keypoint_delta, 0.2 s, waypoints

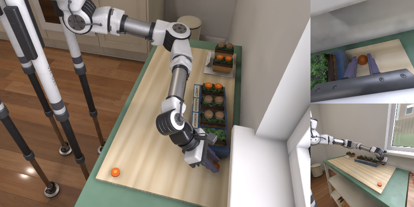R 191 701 417, 67 72 -18, -26 0 -97, 28. Base. Camera 1545, 0 71 70, 100 0 0

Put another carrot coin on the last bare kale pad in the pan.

R472470509500499498504499506 B500500500
